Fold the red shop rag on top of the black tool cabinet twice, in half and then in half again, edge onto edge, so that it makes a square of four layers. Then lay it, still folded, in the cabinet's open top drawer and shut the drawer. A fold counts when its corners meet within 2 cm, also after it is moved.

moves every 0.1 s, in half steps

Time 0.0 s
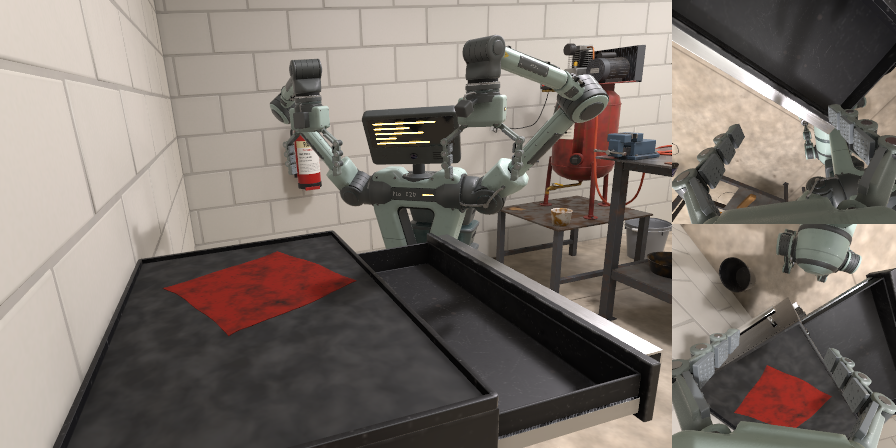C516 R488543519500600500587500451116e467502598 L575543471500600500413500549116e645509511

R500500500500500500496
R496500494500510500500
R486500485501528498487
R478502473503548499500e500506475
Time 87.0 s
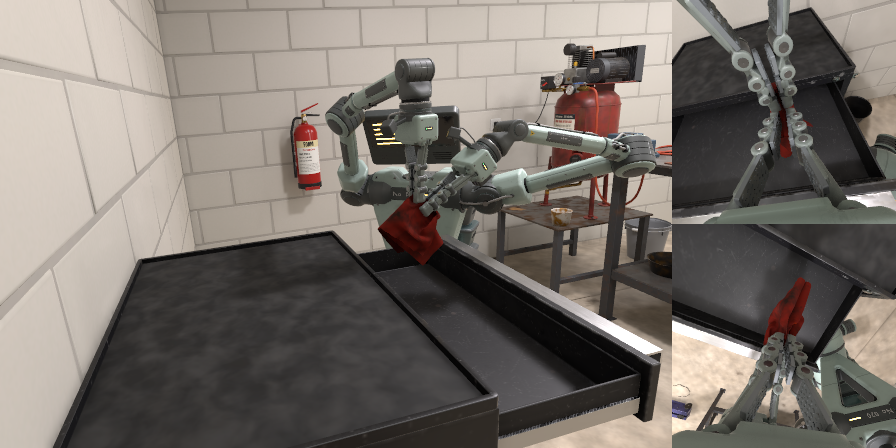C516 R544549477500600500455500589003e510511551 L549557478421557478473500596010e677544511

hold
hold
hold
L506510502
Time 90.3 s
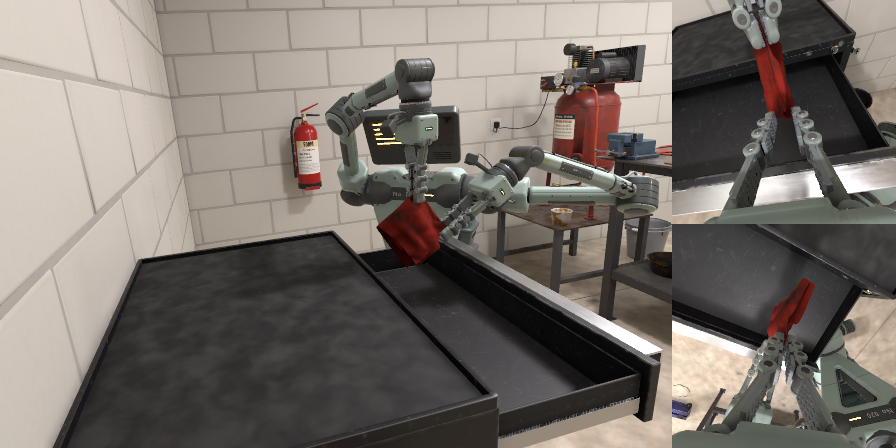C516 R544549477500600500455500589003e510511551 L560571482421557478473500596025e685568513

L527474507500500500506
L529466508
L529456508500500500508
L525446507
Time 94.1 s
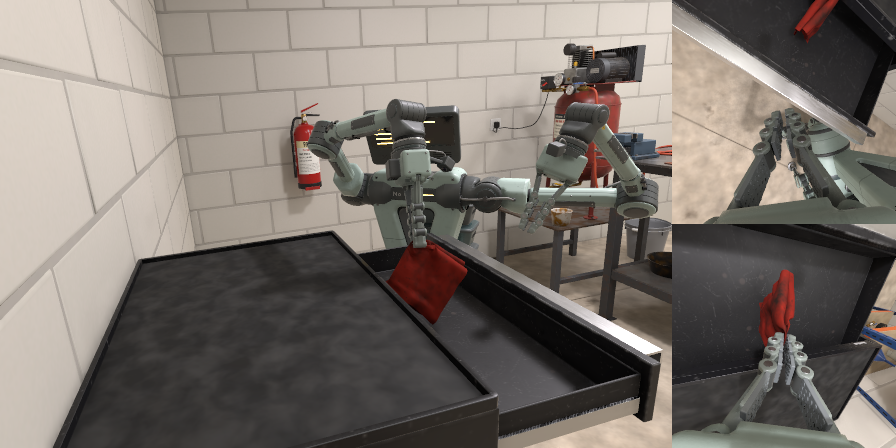C516 R539565449502593463514463408003e495524543 L601568470452586486422464551007e685570514

R501534547500500500500
R500530555
R501528558
R501530558
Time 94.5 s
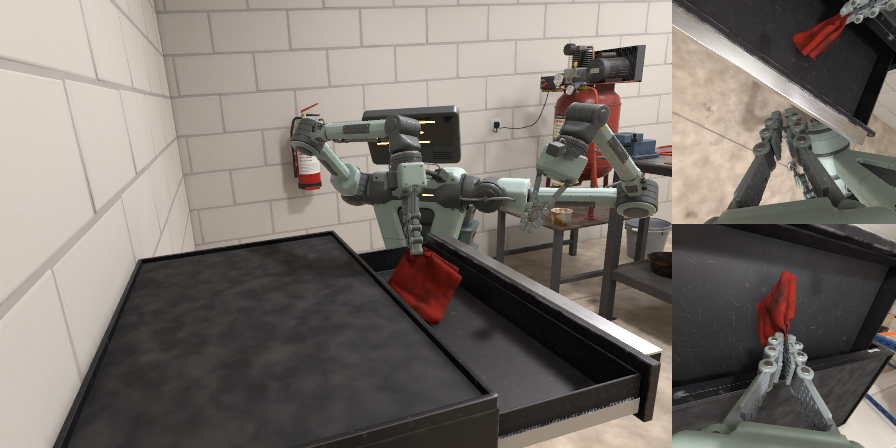C516 R539573460501592462514462409003e484522549 L601568470452586486422464551007e685570514

R499532557
R500534555
R500536553e474490525
R501538551
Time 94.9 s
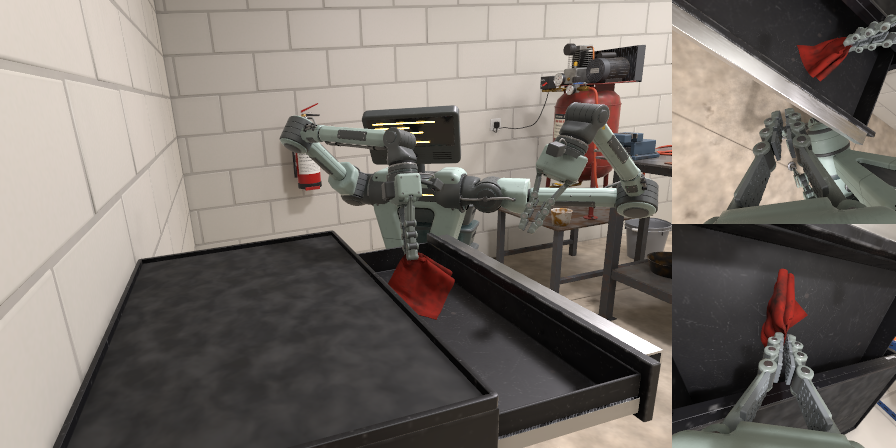C516 R539580473501593462514462408003e477520555 L601568470452586486422464551007e685570514

R502540549
R501542547
R501542545
R501540540
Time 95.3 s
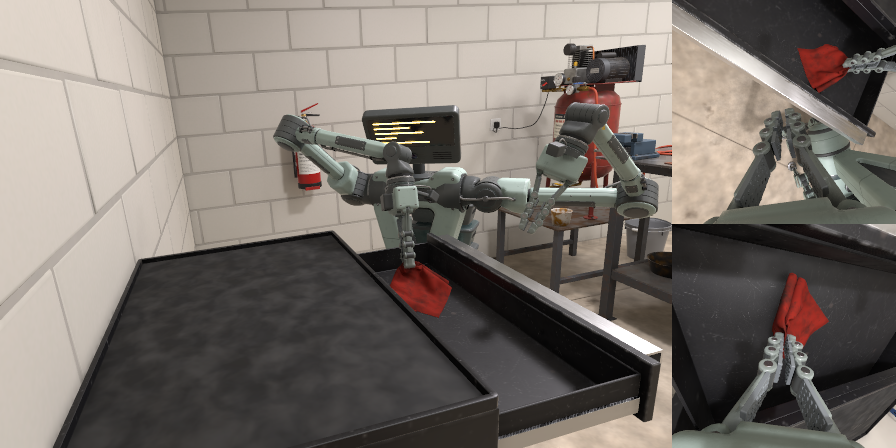C516 R539590483502593462514462408003e472520559 L601568470452586486422464551007e685570514

R500538536
R501536534
R500532530
R500526523
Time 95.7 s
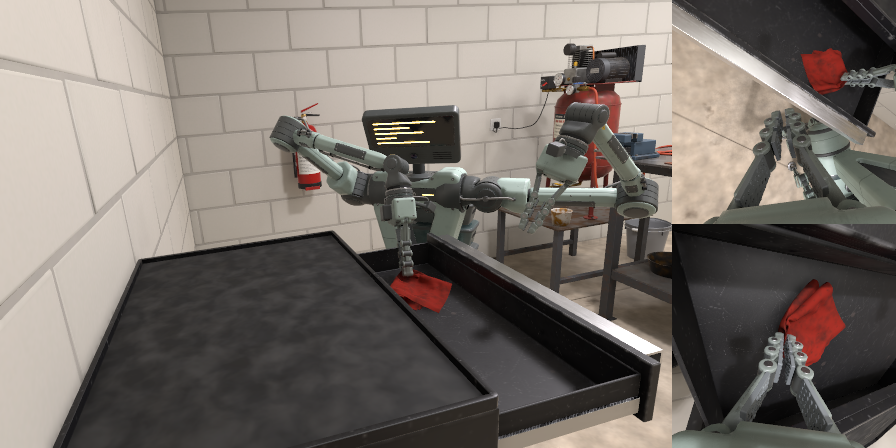C516 R539597491501593462514463408003e470520561 L601568470452586486422464551007e685570514

R500516513e501496504
hold
hold
hold
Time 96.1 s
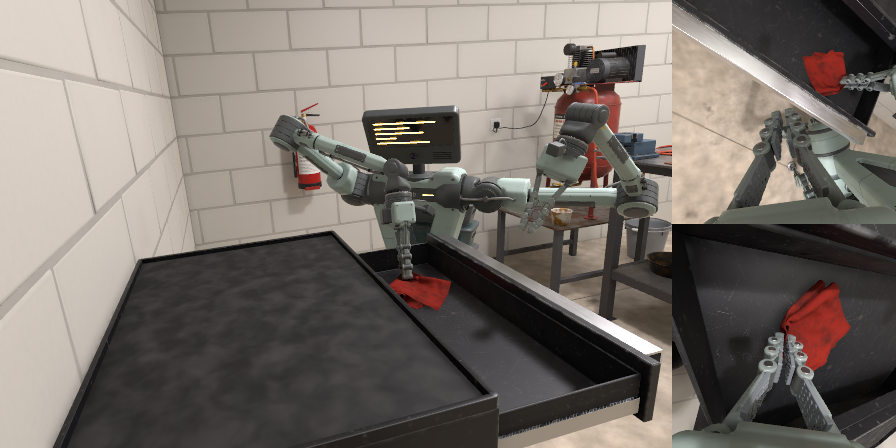C516 R539600492501593463514463408003e470520561 L601568470452586486422465551007e685570514

R500500500500498500523
hold
hold
hold
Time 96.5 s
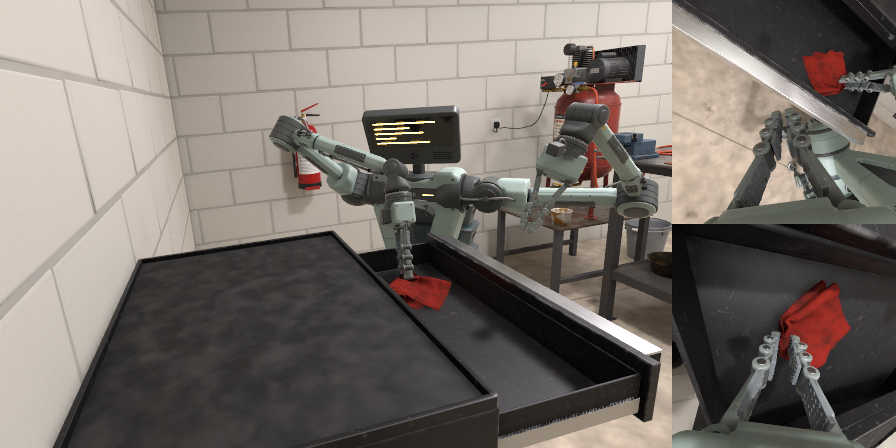C516 R539600492502593463515463408021e470520561 L601568470452586486422465551007e685570514

hold
hold
R500496500
R501480504502500501500
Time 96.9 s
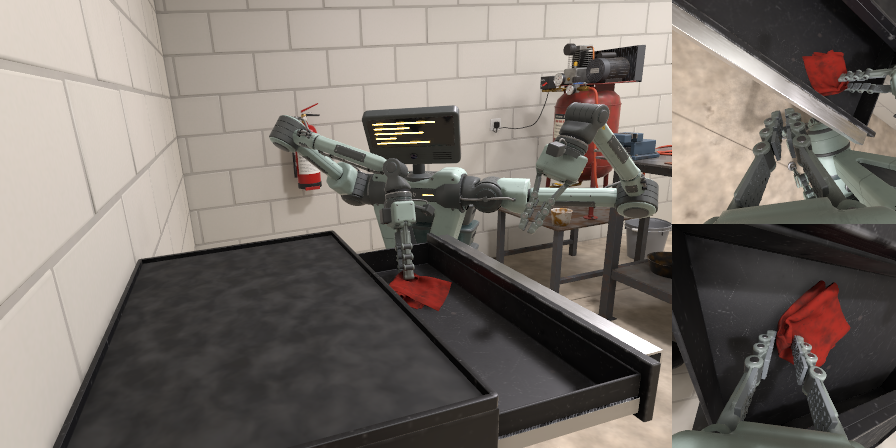C516 R539599493502593463515463408026e470520561 L601568470452586486422465551007e685570514

R501460509506500500500
R499446515508502501500
R497440516509502499503 L497500501501504498503
R491430518509504499500 L483498507502520494500
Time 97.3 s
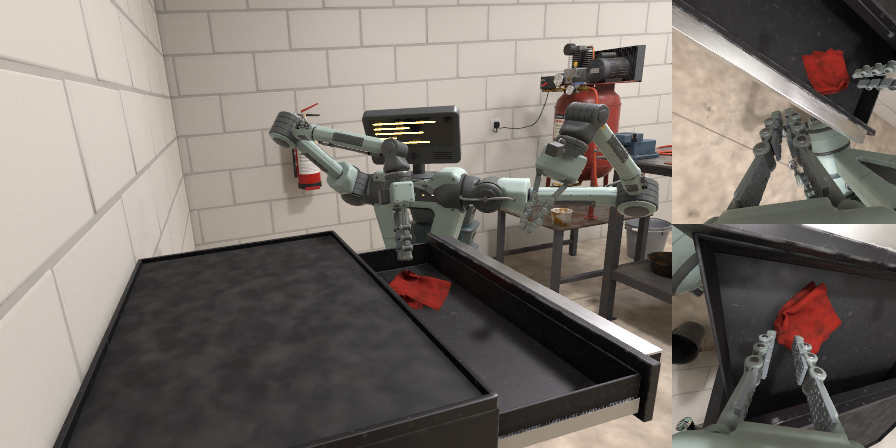C516 R538586496502595469513469406026e469518564 L600568471452587488423465554007e685569514

R483420519507510498506 L464496511502540488508
R475414523506514496500e495474539 L450496516501556479500e469388487
R467414527506516494509e491476544 L440496519498568476506
R458416528507520492500e484484545 L438498521496574475500
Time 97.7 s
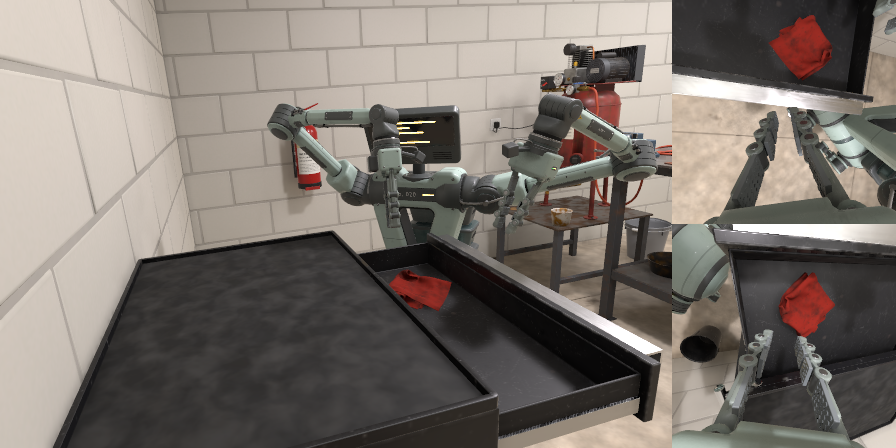C516 R532567501502596473502473404036e468513573 L588567474467594508451476583020e678546511

R451420530508524490503e480490546 L438500519493576476506
R446424532507526486500e475496548 L436504518488576479500
R442432533508526484500e470500549 L439508517483576481506
R450448527507522486500 L439510517480576485500
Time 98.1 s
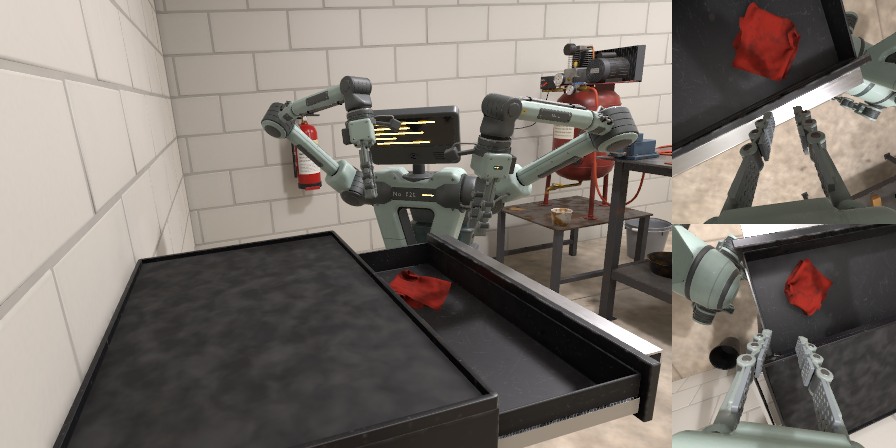C516 R520551508509597477480479404039e462512584 L574569478490599512504489599031e660526504

R466462518503516491500 L439512517479576486504
R484482509501510496500 L447512513480568491500
R495496502 L458510511485554495500
L477506505490530499500
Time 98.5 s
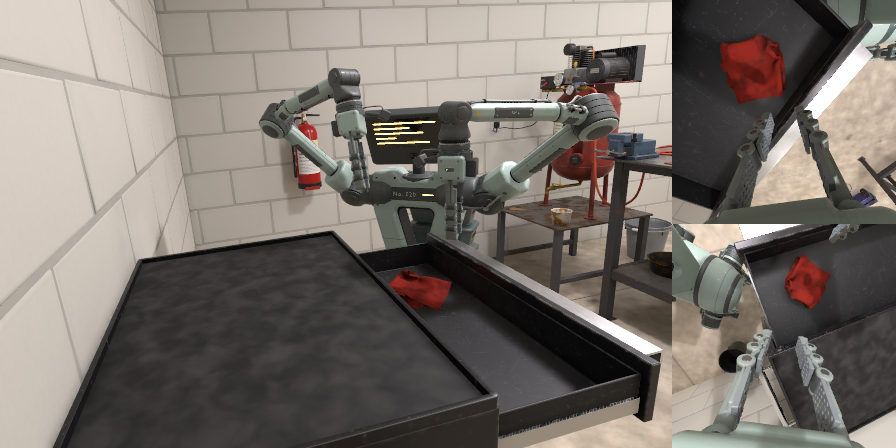C516 R517547510510597478474481405039e459512587 L563571481501600501548499588034e646519501

hold
hold
hold
R500500500 L495522502503504499497
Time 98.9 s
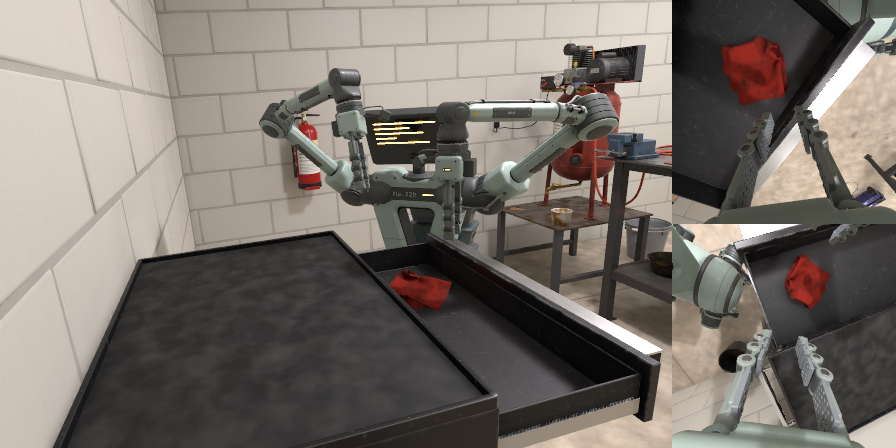C516 R517547510510597478474481405039e459512587 L563572481500600500549500587034e646519501

L490546505505508498500
L487562506505510498500
L487568508505512498490
L487570508505512498500e483522475
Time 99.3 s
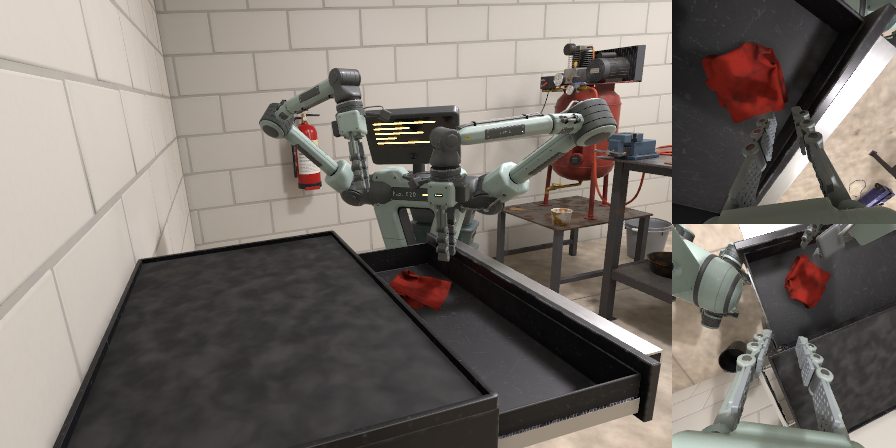C516 R517547510510597478474481405039e459512587 L560586483503600504557495582024e643521497

L487568506505512498500
L492556506503508499500
L497542503
L499534502500500500500
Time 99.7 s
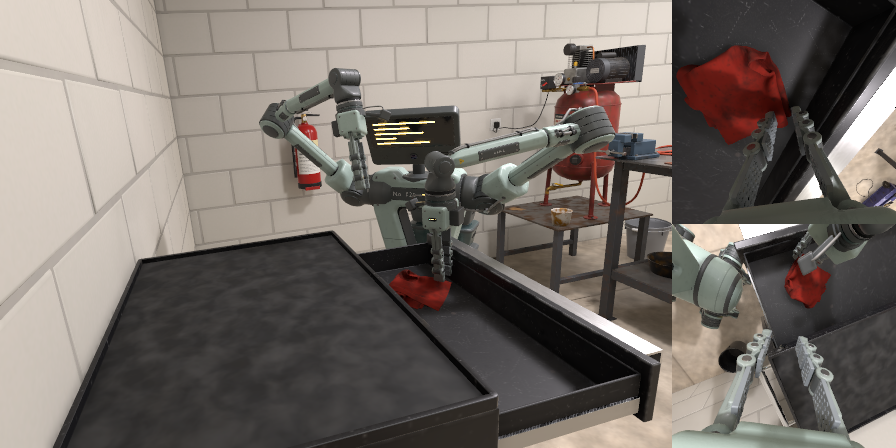C516 R517547510510597478474481405039e460512587 L559598484504600505560493579024e640525493

L500528500
L500516500
hold
L500500500
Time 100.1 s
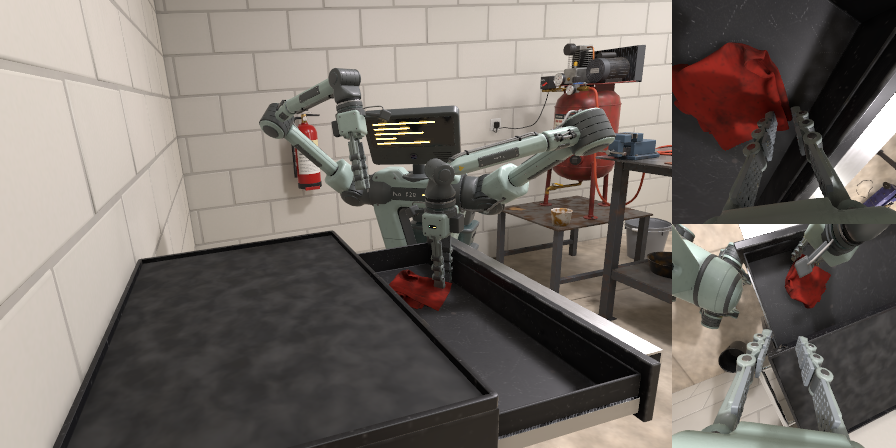C516 R517547510510597478474481405039e460512587 L559601484504600505560493580024e639526492

L500500500500502500476
hold
L500500500500500500500
hold
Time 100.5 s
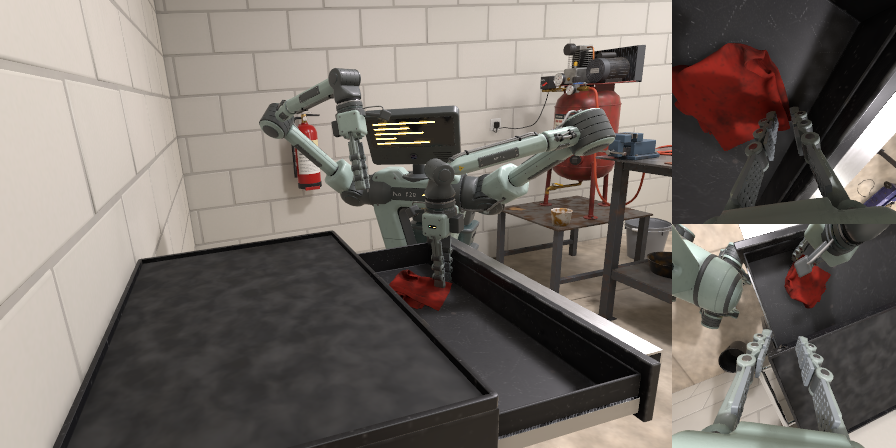C516 R517547510510597478474481405039e460512587 L558601484504600505561493579016e639526492

hold
hold
hold
hold
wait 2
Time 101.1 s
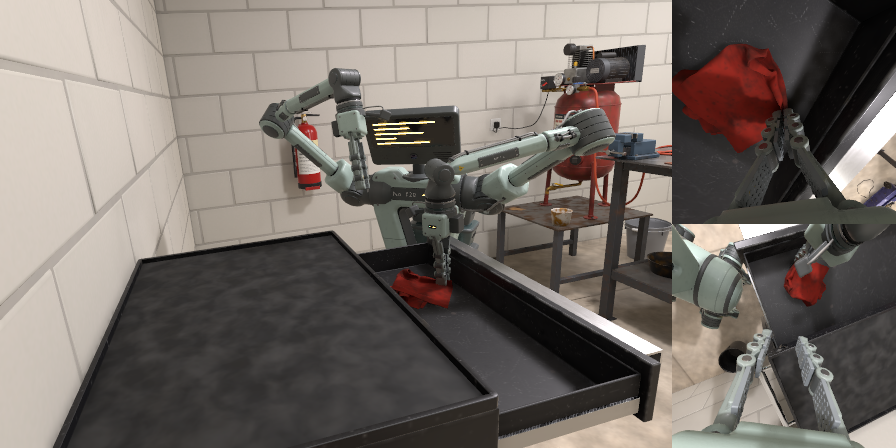C516 R517547510510597478474481405039e460512587 L558601484504600505561493579002e639526492

L497482497497502503500
L494462492495504507500
L495452490495506509500
L495448490493508508500
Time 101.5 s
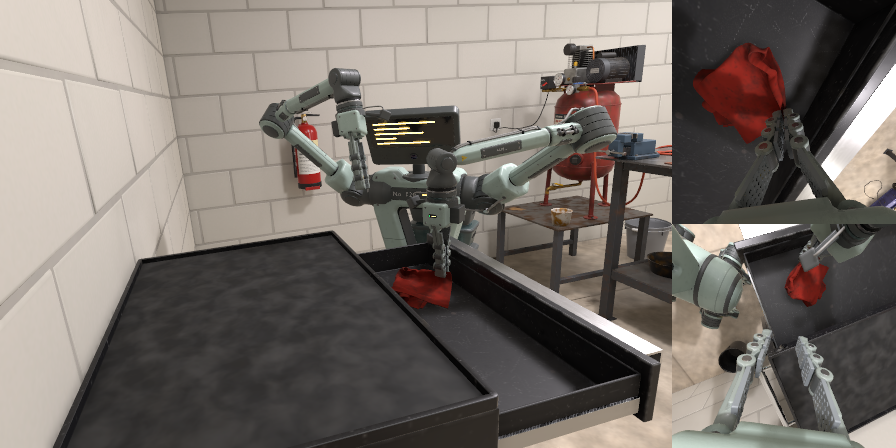C516 R517547510510597478474481405039e460512587 L558594482500600502563498577002e642524494

L492444487492510510500
L491440482492512510500
L494436475494514511500
L495434471494518511500e511502504
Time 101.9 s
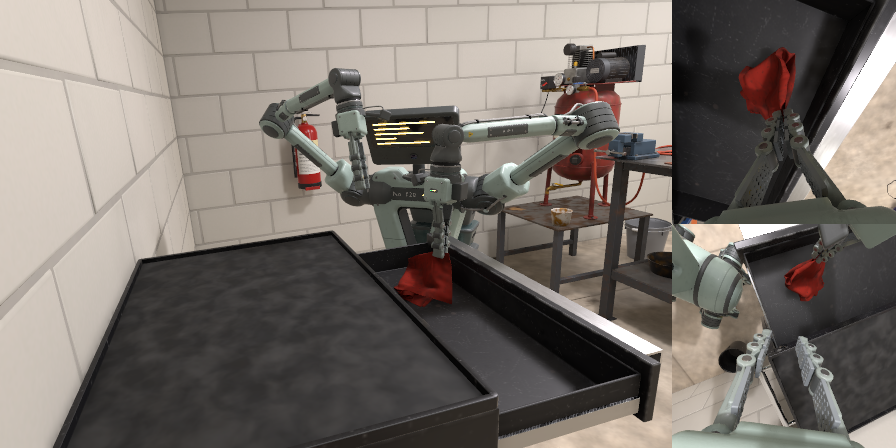C516 R517547510510597478474481405039e459512587 L556580478492600497570507571002e644523497

L494432468492520510500e508502501
L495432466492520510500
L495432466494520511500
L495432465494520511500
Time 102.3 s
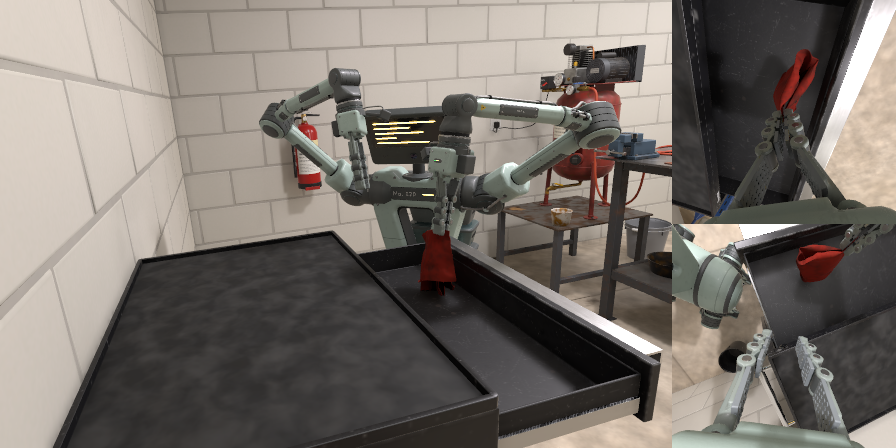C516 R517547510510597478474481405039e459512587 L555565471483598495579517559002e645523497

L494432462492522510500
L497434461492522510500
L500436458490520509500
L501436456491520507500
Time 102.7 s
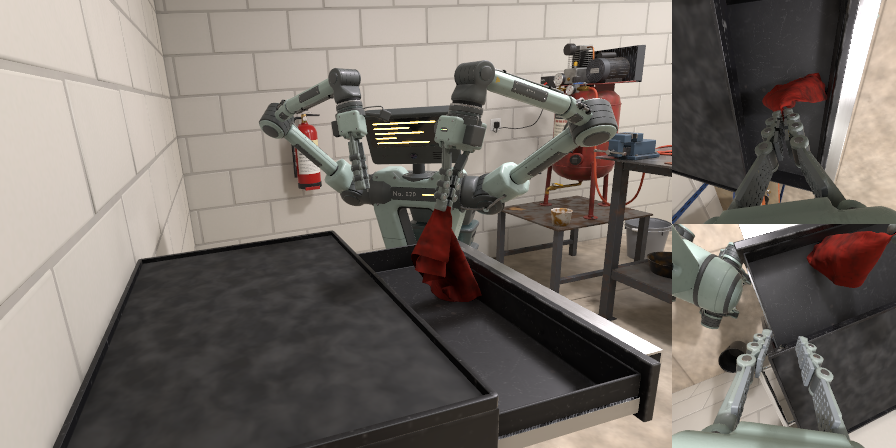C516 R517547510510597478474481405039e459512587 L555550462475596493586526544002e643521497

L499438455491520507500
L501442456491520507500
L501450460492518506500
L502460469494514504500
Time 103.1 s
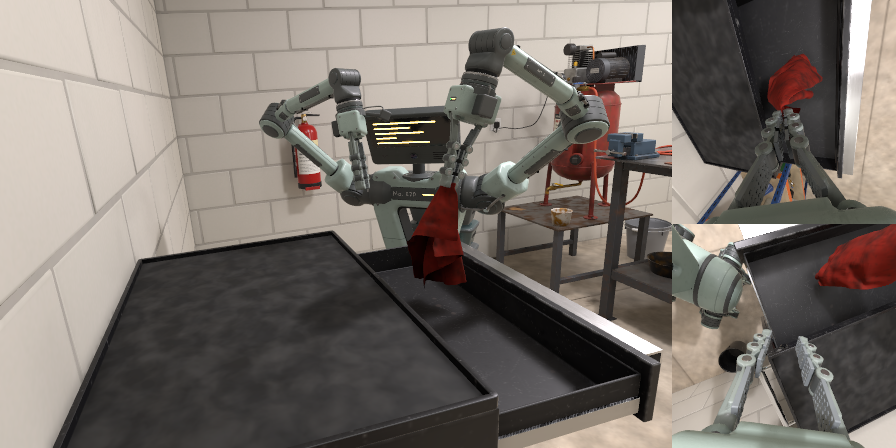C516 R517547510510597478474481405039e459512587 L555537452469595491590533529002e638519497

L500478483497508503500
L499494496497502501500
L500500500
hold
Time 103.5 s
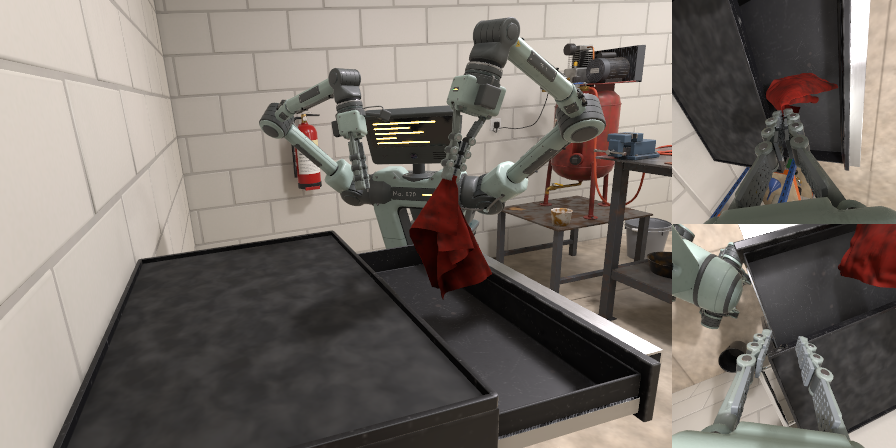C516 R517547510510597478474481405039e459512587 L555534450467594491591534525002e637518496

hold
hold
hold
hold
